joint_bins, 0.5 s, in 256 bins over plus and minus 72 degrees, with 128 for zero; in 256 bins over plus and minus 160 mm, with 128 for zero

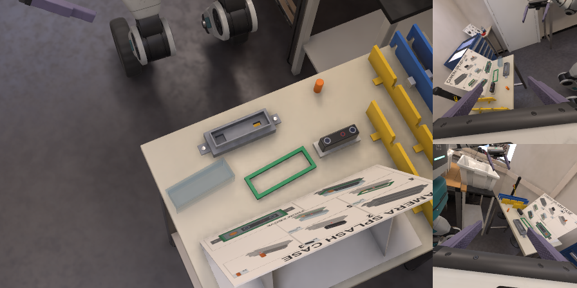R joints -6 52 45 124 -61 89 -49, 356 -276 248, 40 82 -42, 92 -33 23, 128. L joints 79 85 -53 104 -47 71 -62, 456 283 317, 39 -75 -54, -92 -25 -32, 128. Torso joints 276. Base. Camera 1159 -316 1359, -35 14 -93, 33 94 1

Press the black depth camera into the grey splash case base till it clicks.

128 128 127 128 128 128 128 255 128 127 128 127 128 128 128 255 128 149 128 128
